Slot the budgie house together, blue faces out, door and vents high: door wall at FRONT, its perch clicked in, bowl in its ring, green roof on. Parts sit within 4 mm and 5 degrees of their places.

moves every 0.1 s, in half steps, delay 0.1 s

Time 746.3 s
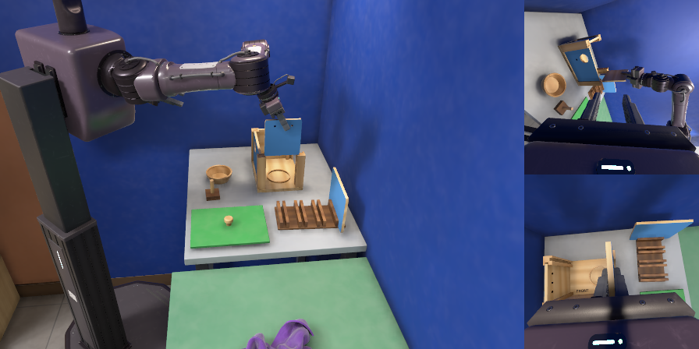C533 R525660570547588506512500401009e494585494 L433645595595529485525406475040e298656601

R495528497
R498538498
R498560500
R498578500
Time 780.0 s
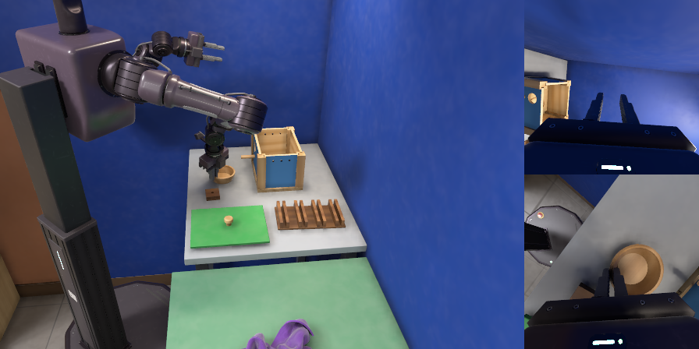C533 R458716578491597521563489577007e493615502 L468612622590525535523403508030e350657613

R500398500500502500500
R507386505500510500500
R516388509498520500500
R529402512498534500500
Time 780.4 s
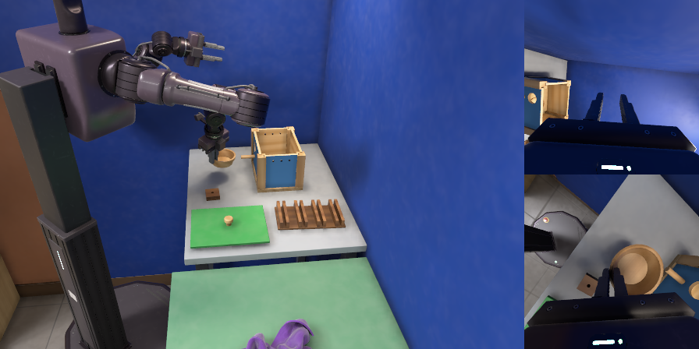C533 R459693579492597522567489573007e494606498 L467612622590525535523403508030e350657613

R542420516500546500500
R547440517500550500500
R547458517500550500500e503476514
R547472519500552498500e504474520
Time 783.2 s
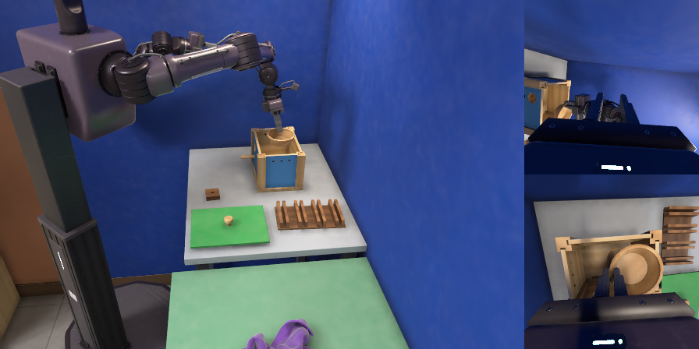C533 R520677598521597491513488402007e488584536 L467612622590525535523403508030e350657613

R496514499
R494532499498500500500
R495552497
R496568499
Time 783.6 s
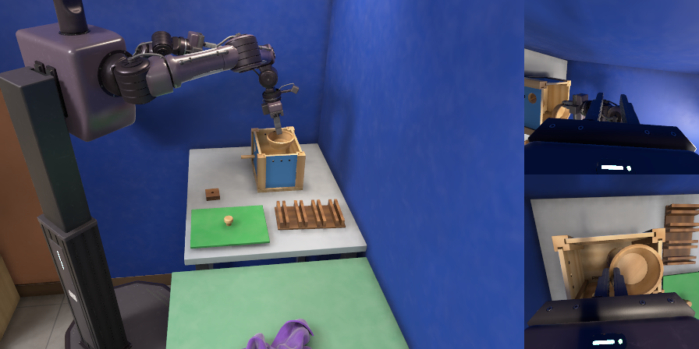C533 R520682598521597490513488402007e488588538 L467612622590525535523403508030e350657613

R496578499
R496582499
R498580498
R496574499
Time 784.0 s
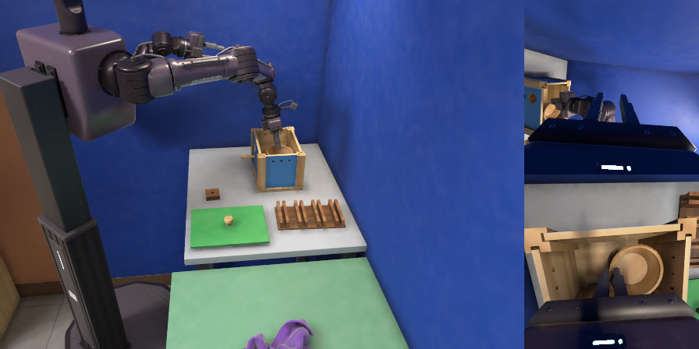C533 R520701598521597490513487402007e486599542 L467612622590525535523403508030e350657613

R496556499
R496536499
R498522498
R496516499
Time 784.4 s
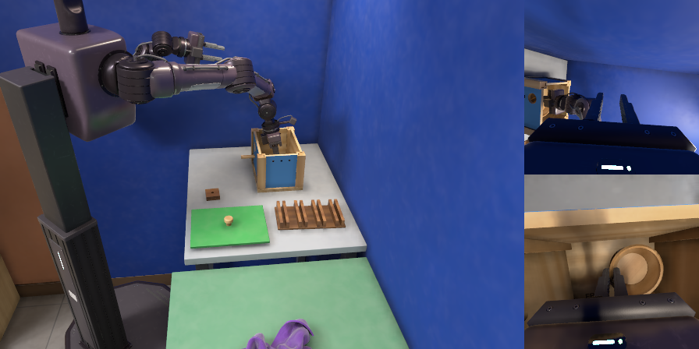C533 R520713598521597490513488402007e483605545 L467612622590525535523403508030e350657613

R498512498
R497512497500500500517
R498506498
hold
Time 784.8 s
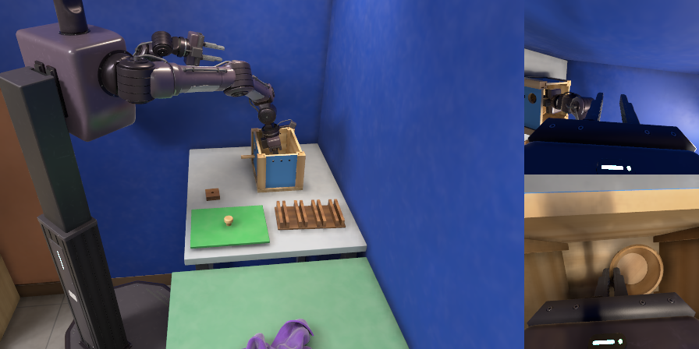C533 R520716598521597490513488402007e483607546 L467612622590525535523403508030e350657613

hold
R498500498
hold
hold
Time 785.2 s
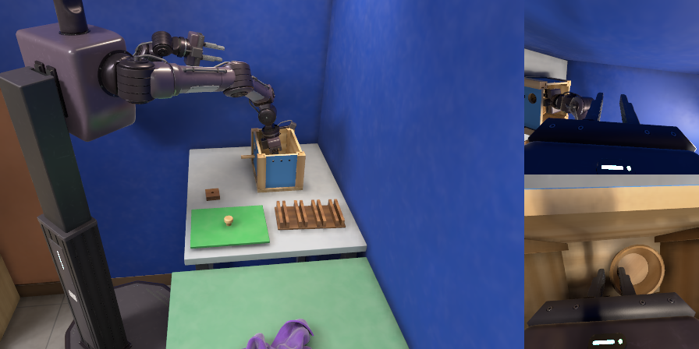C533 R520716598521597490513488402024e482608546 L468612622590525535523403508030e350657613

hold
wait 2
R496496499
hold
hold
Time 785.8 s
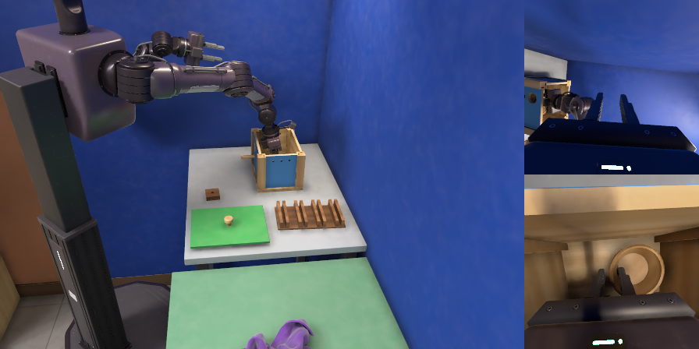C533 R520716598521597491513488402024e483607546 L467612622590525535523403508030e350657613

hold
R497474497
R497448497
R497418497
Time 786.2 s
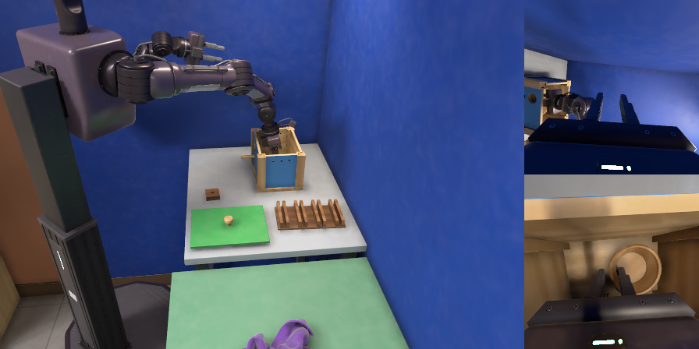C533 R520710598521597491513488402024e484604544 L467612622590525535523403508030e350657613

R496396499500500500536e513438485
R496384499e507434486
R493384495e505438487
R485392477501488504500
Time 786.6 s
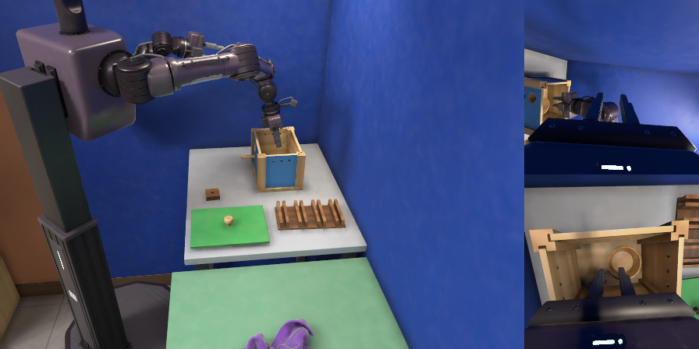C533 R520686598521597491513488402028e488589538 L467612622590525535523403508030e350657613

R474408454502474508500
R462442426502460510500
R451472406506446511500
R447492397509440512500
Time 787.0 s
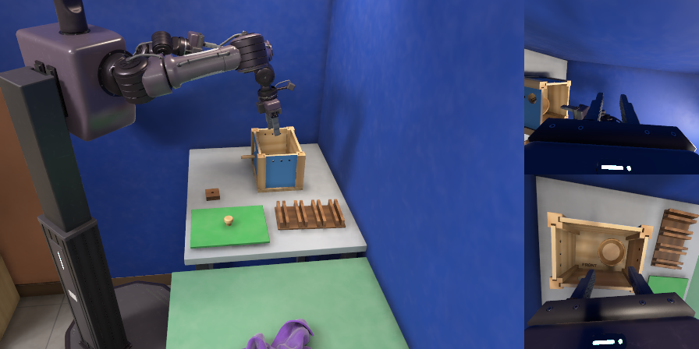C533 R514673586517598498537491407060e492581522 L467612622590525535523403508030e350657613

R445502397508440510500
R444512400510440508500
R442518402511440506500
R443526404513440505500
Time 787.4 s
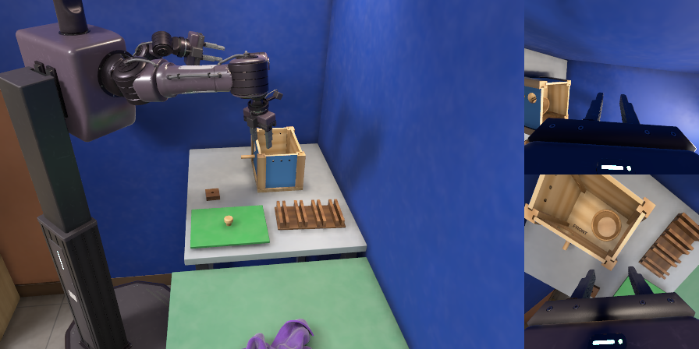C533 R502674563508599512575501434060e493585488 L468612622590525535523403508030e350657613

R445532405515442503500
R447538405515444501500
R447544407516446499500
R450550408518446496500e387550401
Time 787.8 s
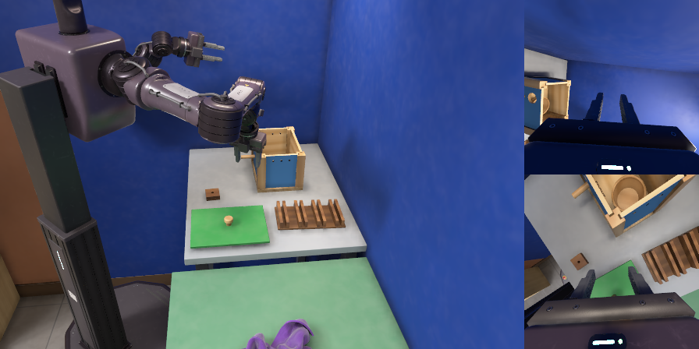C533 R489683539498596526597508478060e472601451 L467612622590525535523403508030e350657613

R450554410517448494500e385536420 Le505502495
R453558416517452494500e395516439
R457558423517456492500e411502458
R466556436515462493500e439494474
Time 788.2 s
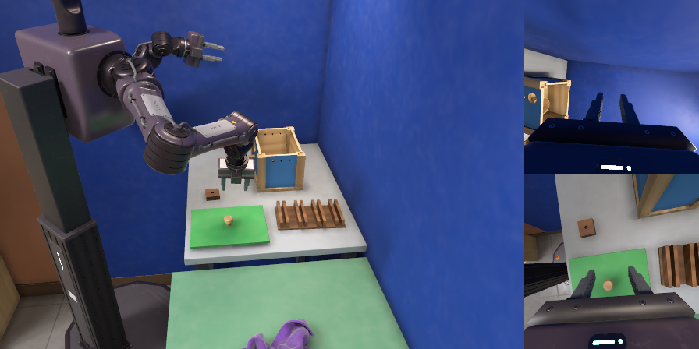C533 R481694522491593536599505511060e453606439 L467612622590525535523403508030e350658612

R473554452511472494500e475484489
R484546473505484497500e508480500
R494534489e526480507
R498518498e524486507
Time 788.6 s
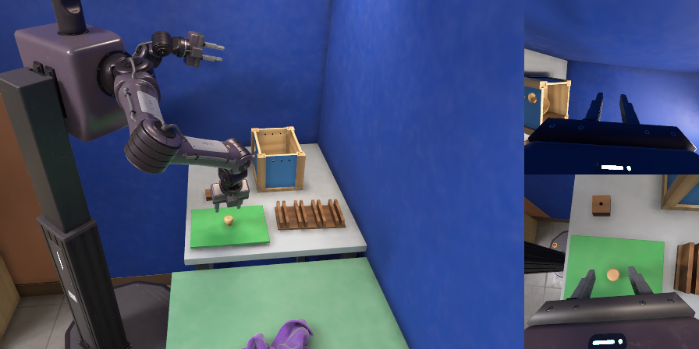C533 R476706514488591540596500529060e445603435 L467612622590525535523403508030e350658612

hold
hold
hold
R498512500e518494506
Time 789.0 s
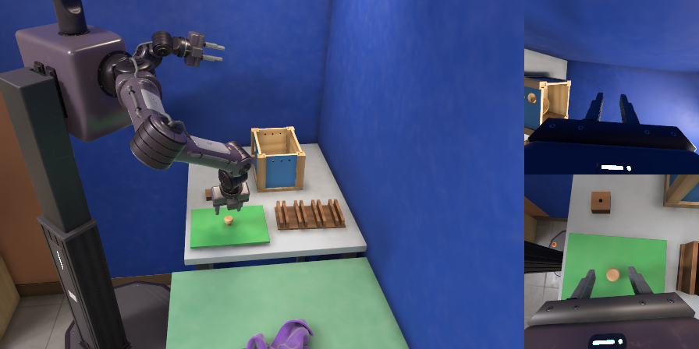C533 R476707513488591540596500529060e448601436 L467612622590525535523403508030e350658612

R498528500e538484514
R500538500e545484519
R500538500502500498500e543490521
R498532500502500498500e540494522
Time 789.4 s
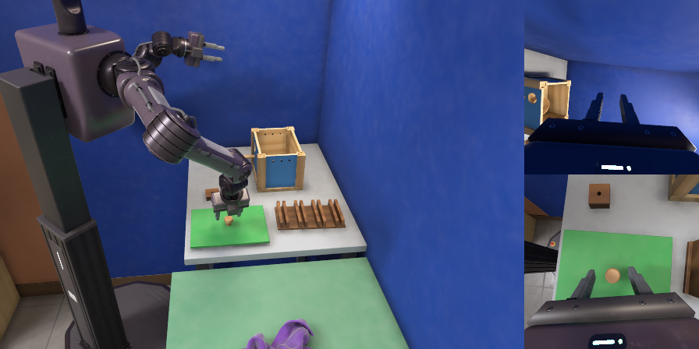C533 R477715514488591541596500529060e457599440 L468612622590525535523403508030e350658612

R496524499e530498518
R498510498500500500500e519496510
hold
hold
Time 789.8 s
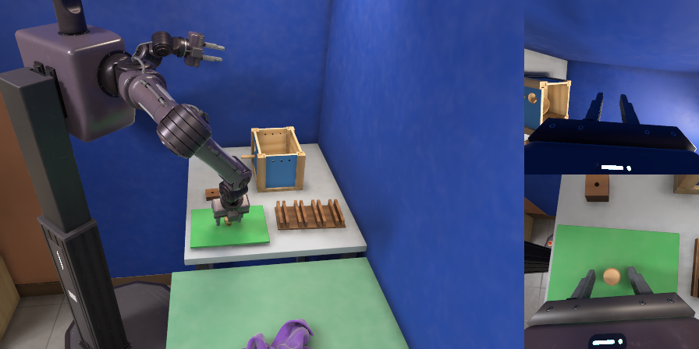C533 R476718513488591541596500529060e461598442 L467612622590525535523403508030e350658612

R498498500500500500460
R498498500500500500460
R498498500500500500460
R496498501500500498460
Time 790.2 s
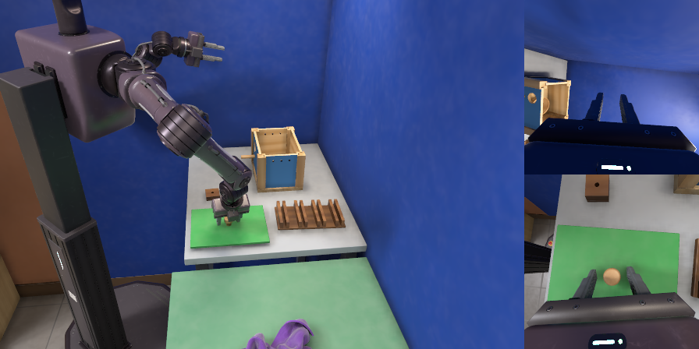C533 R476718514488591541596500529041e461598442 L467612622590525535523403508030e350658612

R496498499500500498460
R496498499
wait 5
R498476500
R498448500
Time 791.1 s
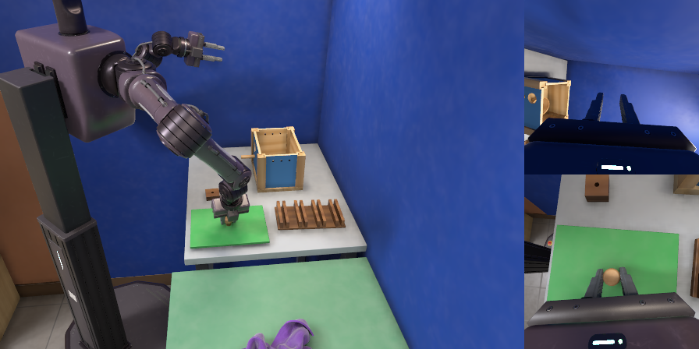C533 R476718514488591540596500529029e461598442 L468612622590525535523403508030e350658612

R498414500
R496388501
R502376510502506500500e439480474 Le502496502
R509380523502512502500e452494484
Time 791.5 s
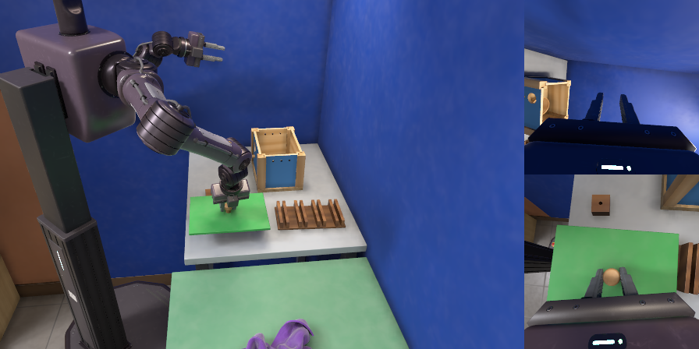C533 R477698514488591540596500528029e446592435 L467612622590525535523403508030e350658612

R522392544500522500500e484506493
R532406565500534500500e515514503
R543430585502542500500e551518518
R549454596502550500500e583522533
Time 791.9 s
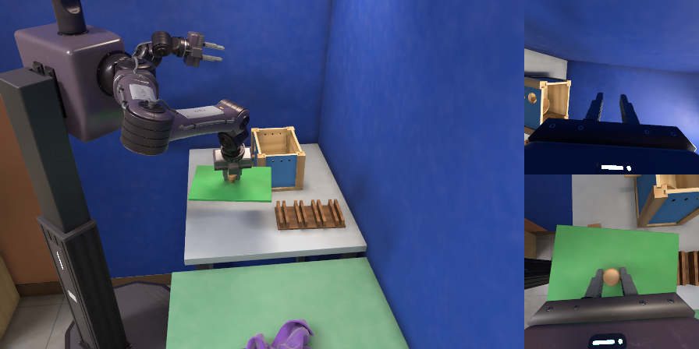C533 R481677523495591541599500512029e445593434 L467612622590525535523403508030e350658612

R550474600500554500500
R551488597500554500500
R550496598502554500500
R549498596502554498500
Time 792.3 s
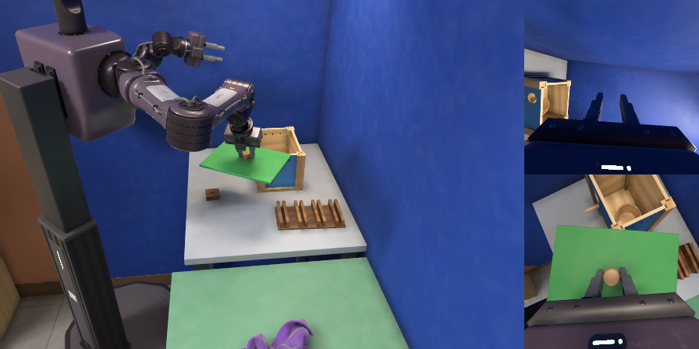C533 R495672547514591539594500467029e472596451 L468612622590525535523403508030e350658612

R549498596500554498500
R549498596500554500500
R549498596500554500500e569494641
R549496594500554500500e551490644
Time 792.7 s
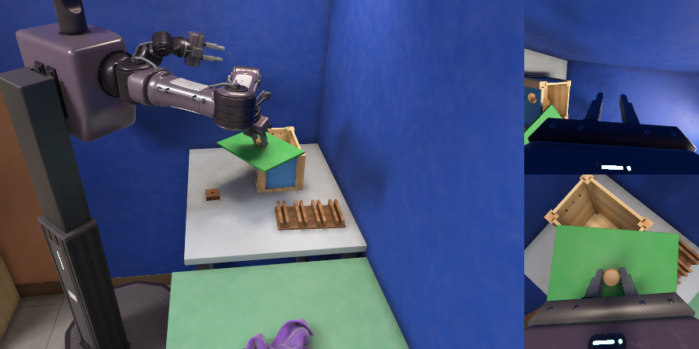C533 R505672566527591532576500435029e487596471 L468612622590525535523403508030e350658612

R546494590502552498500
R540498581502548498500
R533500567500540500500
R525506550500530500500
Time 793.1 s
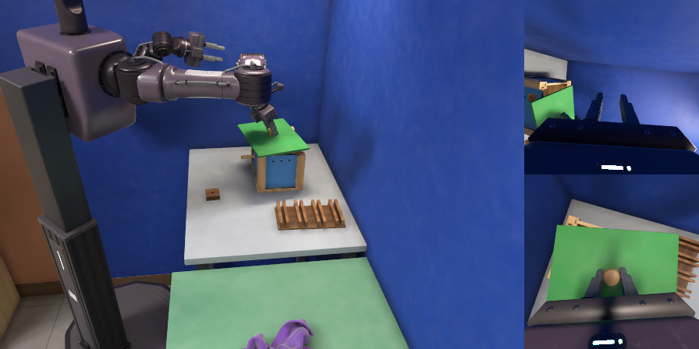C533 R515673587538591519545500411029e496594502 L468612622590525535523403508030e350658612

R515512530500520500500
R506518511500510500500
R500510502
hold
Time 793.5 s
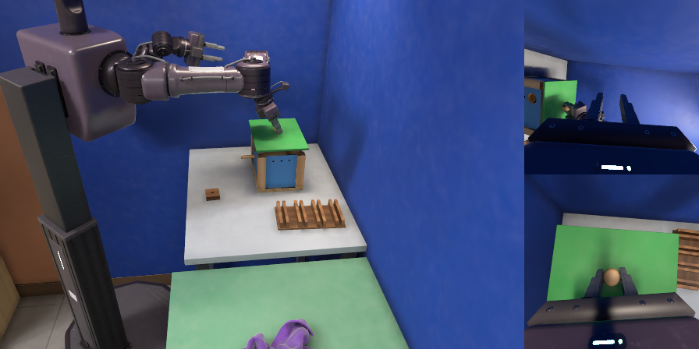C533 R520677595540591512529500404029e495596515 L467612622590525535523403508030e350658612

hold
R496496499
hold
R496502499
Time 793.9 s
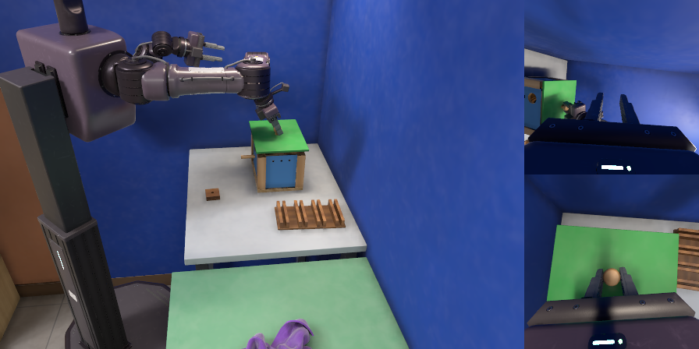C533 R520677595540591512530500404029e495596515 L467612622590525535523403508030e350658612

R496508499502500498500
R496512499
R496512499
R494512499
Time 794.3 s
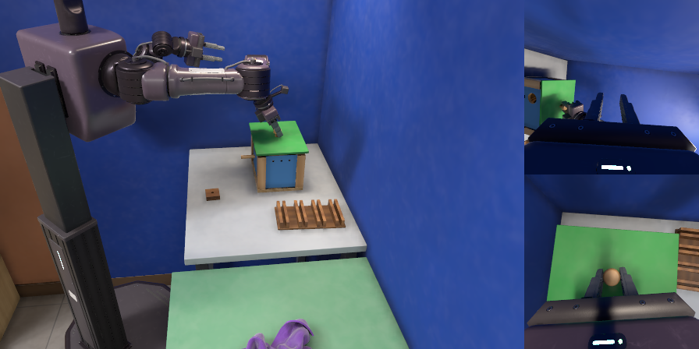C533 R520680595541590513530500404029e495598515 L468612622590525535523403508030e350658612

R496512499500500500529
R496506499
hold
hold
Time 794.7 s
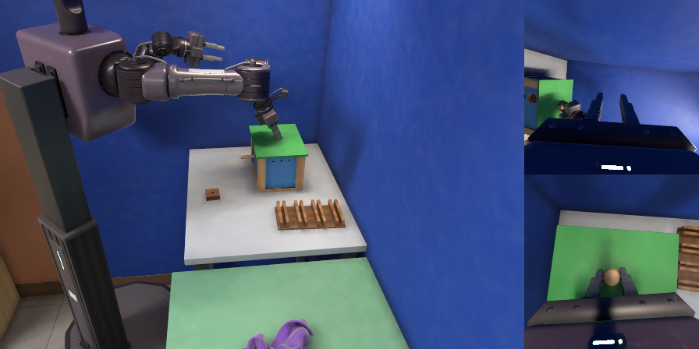C533 R520682596541590513530500404029e495598515 L467612622590525535523403508030e350658612

hold
hold
hold
hold
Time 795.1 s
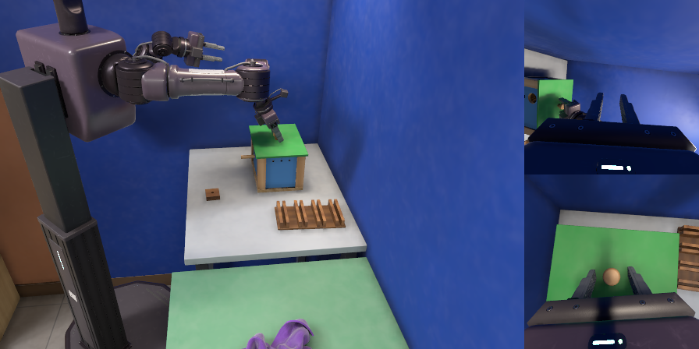C533 R520682595541591513530500404058e495599515 L467612622590525535523403508030e350658612

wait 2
R498478500
R496454499
R486430491e501460496
R473416477e499434488
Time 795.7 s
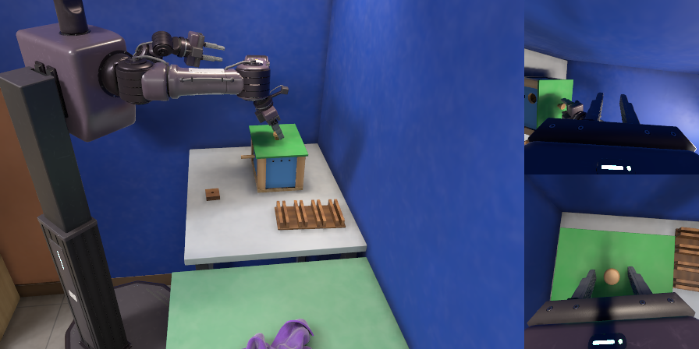C533 R519676595540591513530500404058e495594514 L468612622590525535523403508030e350658612

R452420459e497428476
R437434444e494438464
R437448444e492448465
R446462450e490456473
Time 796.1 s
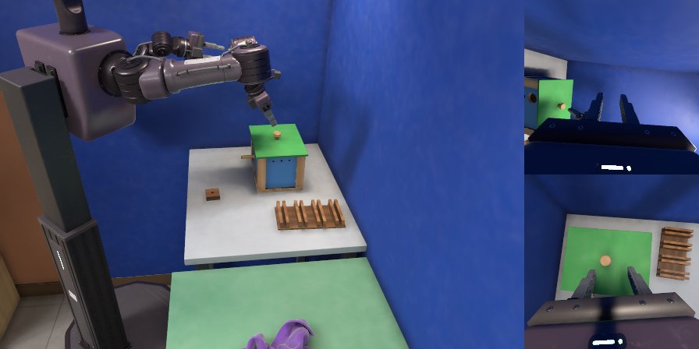C533 R511661587541590513530500405058e495582508 L467612622590525535523403508030e350657612

R460476464e490464484
R473484477e492474493
R485490489e496484499
hold
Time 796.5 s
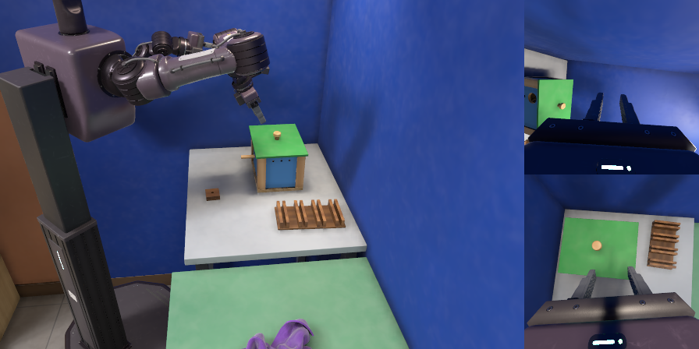C533 R502654578541590513530500405058e492574502 L467612622590525535523403508030e350657612

hold
hold
hold
hold
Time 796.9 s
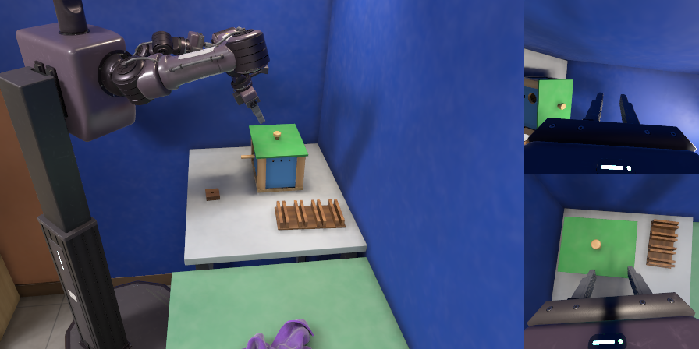C533 R501655578541591513530500404058e492573502 L468612622590525535523403508030e350657612

hold
hold
hold
hold
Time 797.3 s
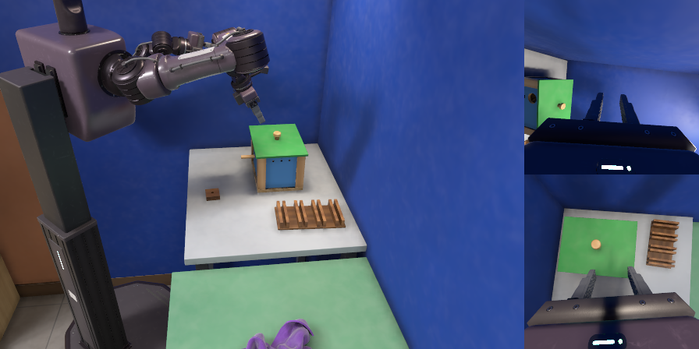C533 R501655578541591513530500404058e492573502 L467612622590525535523403508030e350657612

done
